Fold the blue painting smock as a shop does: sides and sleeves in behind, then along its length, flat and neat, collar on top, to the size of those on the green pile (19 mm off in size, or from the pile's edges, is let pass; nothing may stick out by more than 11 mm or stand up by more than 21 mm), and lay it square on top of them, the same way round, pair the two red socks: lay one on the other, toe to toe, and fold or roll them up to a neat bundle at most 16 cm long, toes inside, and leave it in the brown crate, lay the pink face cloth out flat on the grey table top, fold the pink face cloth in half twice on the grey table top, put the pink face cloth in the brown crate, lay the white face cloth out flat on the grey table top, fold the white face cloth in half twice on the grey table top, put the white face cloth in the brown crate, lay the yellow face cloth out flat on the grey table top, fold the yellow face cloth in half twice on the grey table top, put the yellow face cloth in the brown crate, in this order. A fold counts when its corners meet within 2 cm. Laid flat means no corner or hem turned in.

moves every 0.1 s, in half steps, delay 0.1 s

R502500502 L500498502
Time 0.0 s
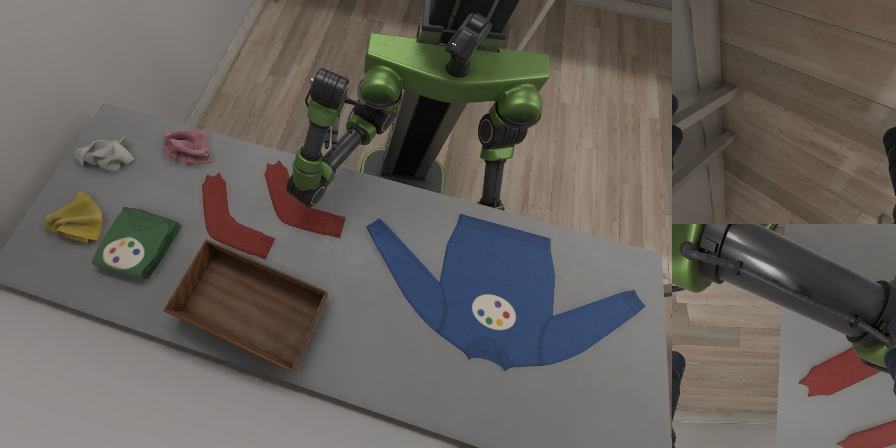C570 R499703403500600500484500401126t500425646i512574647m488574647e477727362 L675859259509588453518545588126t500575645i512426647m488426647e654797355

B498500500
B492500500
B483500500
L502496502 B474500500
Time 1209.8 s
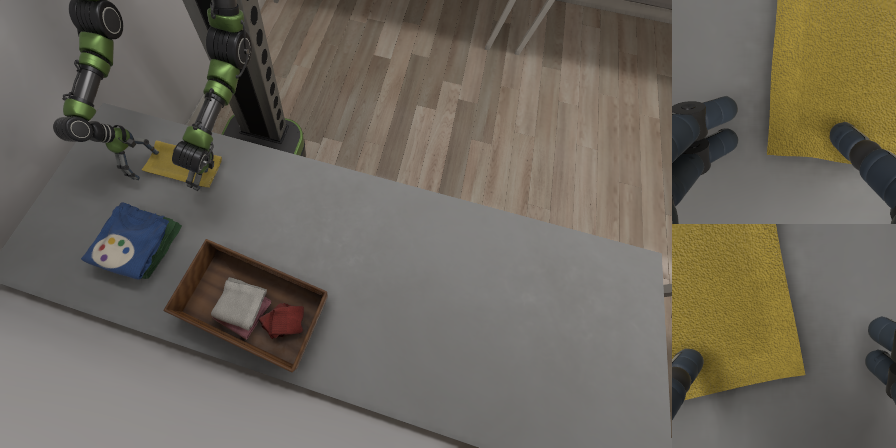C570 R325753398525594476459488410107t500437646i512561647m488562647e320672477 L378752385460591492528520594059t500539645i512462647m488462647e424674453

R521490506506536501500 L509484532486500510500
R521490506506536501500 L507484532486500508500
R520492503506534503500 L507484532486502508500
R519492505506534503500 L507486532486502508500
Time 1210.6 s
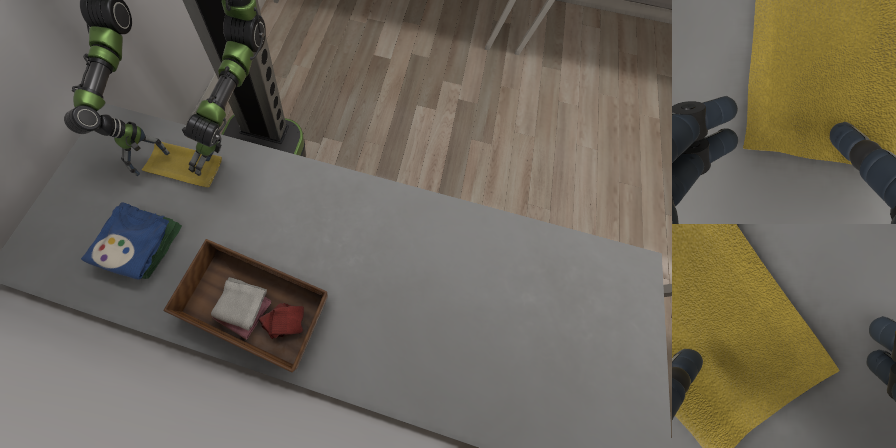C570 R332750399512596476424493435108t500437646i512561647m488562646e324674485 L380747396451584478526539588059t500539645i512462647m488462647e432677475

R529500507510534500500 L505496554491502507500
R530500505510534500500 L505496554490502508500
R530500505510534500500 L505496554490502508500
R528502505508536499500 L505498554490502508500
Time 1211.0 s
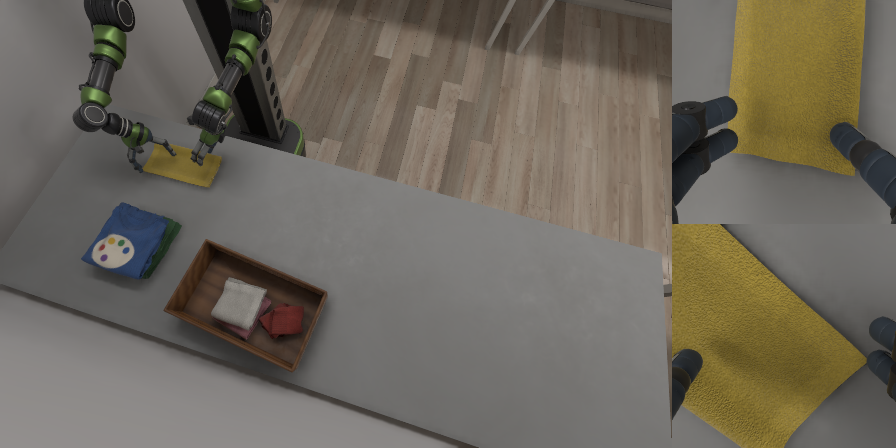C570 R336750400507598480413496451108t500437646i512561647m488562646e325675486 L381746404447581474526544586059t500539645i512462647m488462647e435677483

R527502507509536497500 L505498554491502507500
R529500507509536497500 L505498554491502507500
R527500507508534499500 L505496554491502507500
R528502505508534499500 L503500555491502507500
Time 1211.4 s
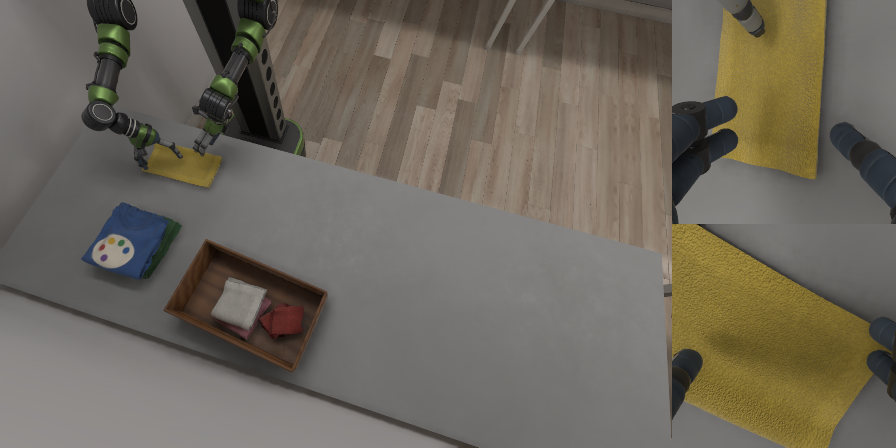C570 R341751401504599484404499471108t500437646i512561647m488562646e326675489 L382746413444577470525551583059t500539645i512462647m488462647e439676494

R526506504508532499500 L500502557493502507500
R524506502508530499500 L500504557495502507500
R524506504508530499500 L500504557495502505500
R524506504508530499500 L500506557495504505500
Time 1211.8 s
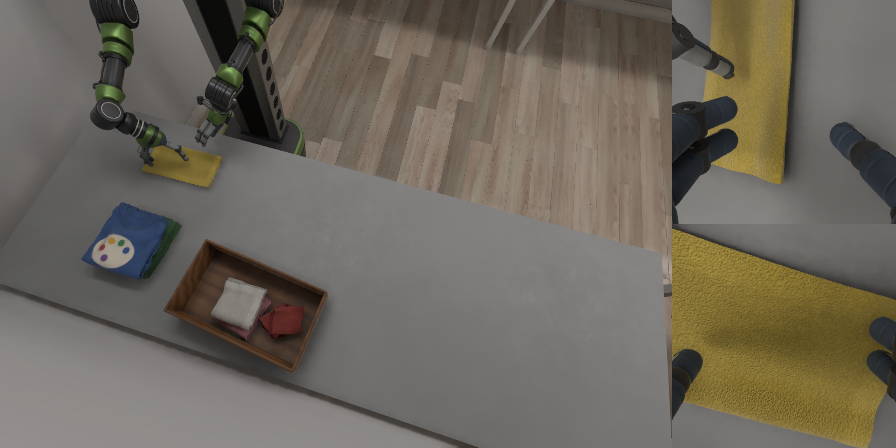C570 R346752402501599489400500491108t500437646i512561647m488562646e327675490 L382746423440573467523555580059t500539645i512462647m488462647e444673504

R524508504508530499500 L500506557495504505500
R524508504508530499500 L500506557495504507500
R524506504506530499500 L500504557495502507500
R524506502506530499500 L500504557495502505500
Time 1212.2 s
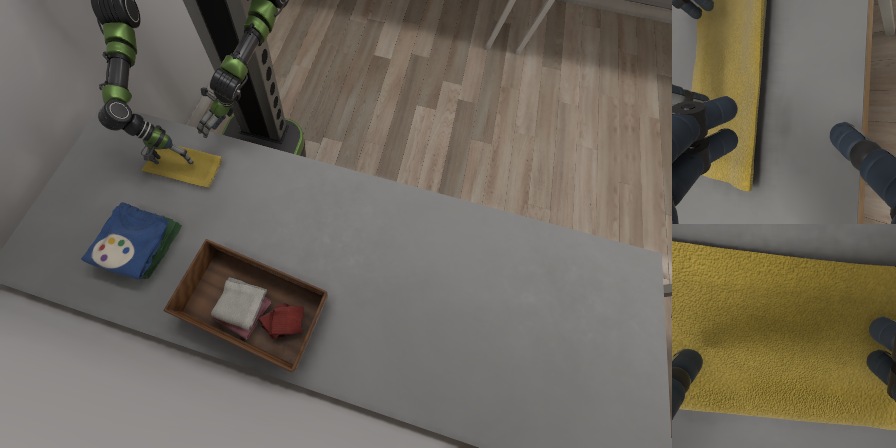C570 R350753402500600495400500510108t500437646i512561647m488562646e328676490 L382747432437570466523559578059t500539645i512462647m488462647e449670511

R522506504506528499500 L501504553495502505500
R516504503504520499500 L501502539495502503500
L501502520
hold
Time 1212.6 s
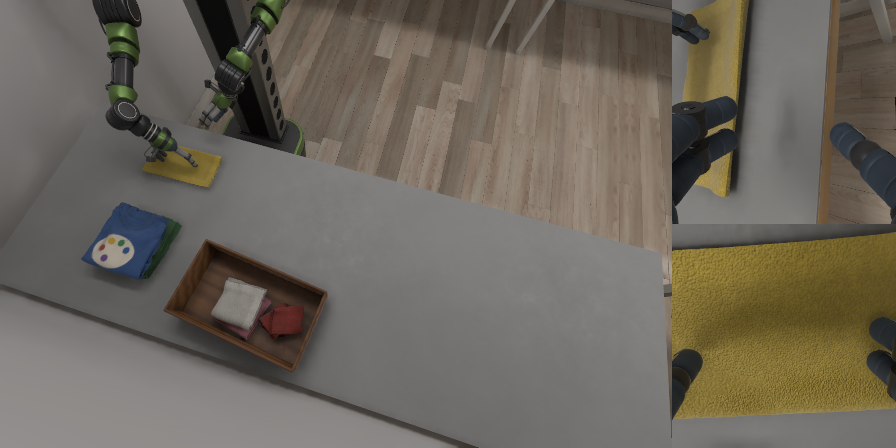C570 R354754402500600499404500527108t500437646i512561647m488562646e329676490 L382748441435567465522562576059t500539645i512462647m488462647e456666515

hold
R498498502500500500500
hold
R500500502
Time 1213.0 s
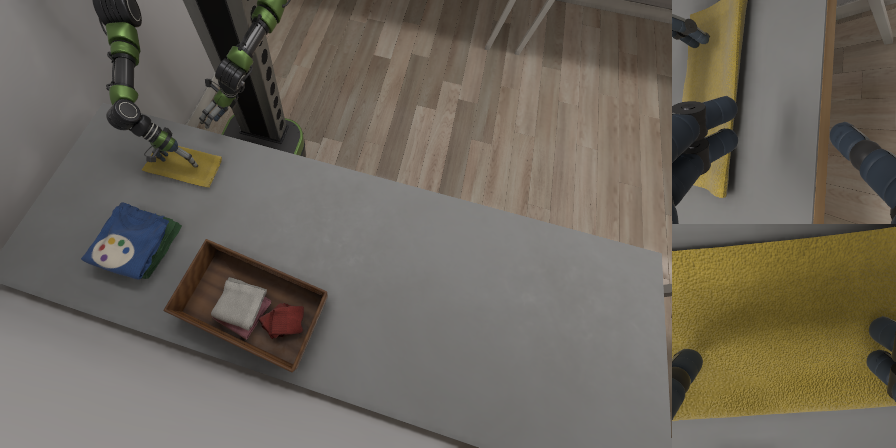C570 R354754403500600499404500528108t500437646i512561647m488562646e329676491 L382748442435567464522562575059t500539645i512462647m488462647e457666515

R500506502
R500512502
R500516502
R500518502
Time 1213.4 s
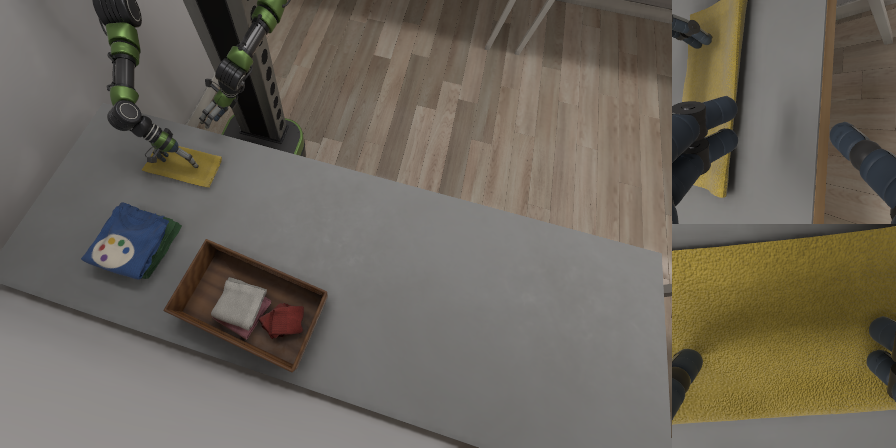C570 R354756403500600499404500528108t500437646i512561647m488562646e329676490 L382748442435567464522562575059t500539645i512462647m488462647e457666516

R500518502
R500516502500498500500
R502510502500492500500
R502504502500482500500
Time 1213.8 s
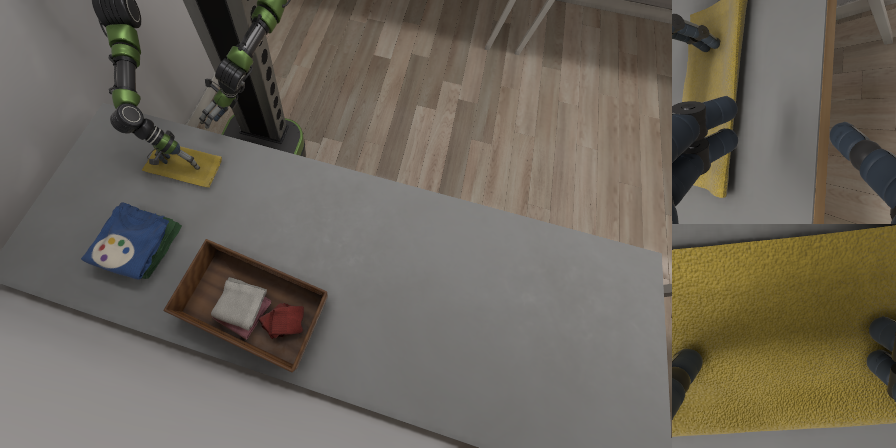C570 R354759403500600500404500527108t500437646i512562647m488562646e329675489 L382748442435567464522562575059t500539645i512462647m488462647e457666515

R501504504500476500500
R499502504500474500500t500500499
R499502504500474500500
R499502504500474500500
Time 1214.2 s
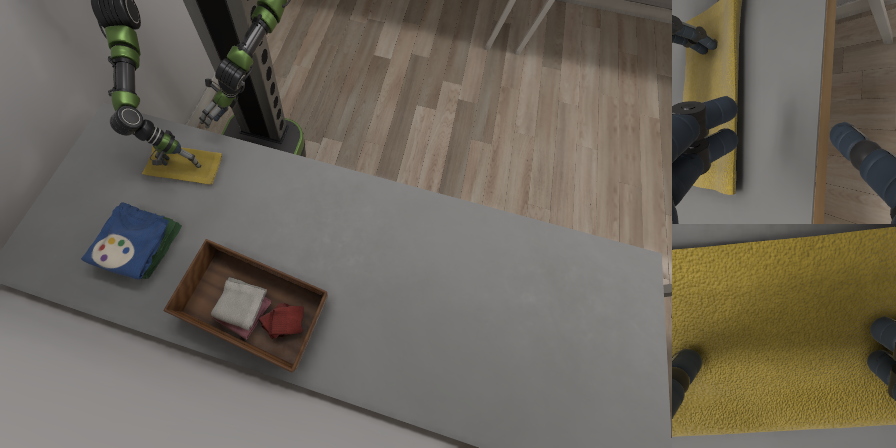C570 R354759403500600499401500514108t500437645i512562646m488562646e329675487 L382748442435567464522562575059t500539645i512462647m488462647e457666515

R499502504500474500500m500500501
R499502504500474500500
R501502504500472498500m500499501
R501502506502472498500
